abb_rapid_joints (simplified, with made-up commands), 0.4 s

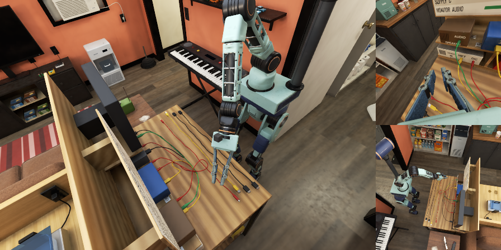R joints 5 33 29 123 -4 -20 -19, 576 257 199, 62 44 -66, 58 -81 0, 21. Torso joints 429. Base. Camera 800 487 889, -32 -58 -74, -80 59 -11
MoveAbsJ [5.1,33.3,29.0,123.4,-3.6,-19.9,-18.6], v10, fine, tool0;
g_MoveTo 20.6;
Set_torso [429.3];
Set_base [0.0,0.0,0.0];

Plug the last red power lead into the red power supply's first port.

MoveAbsJ [22.3,42.8,45.0,122.0,-27.8,-13.0,-19.6], v200, fine, tool0;
